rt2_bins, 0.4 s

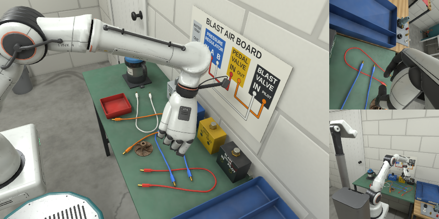R 636 -171 170, 1 39 -92, -50 -80 -34, 13, tips 24 42 155, 25 91 157, 9 62 105, -14 57 94, -30 56 85. Base. Camera 353 -635 796, 33 66 -67, 90 -44 1

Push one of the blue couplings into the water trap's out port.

0 136 123 110 98 131 78 230 128 128 128 128 128 128 128 128 128 128 128 128 128 128 128 128 128 128
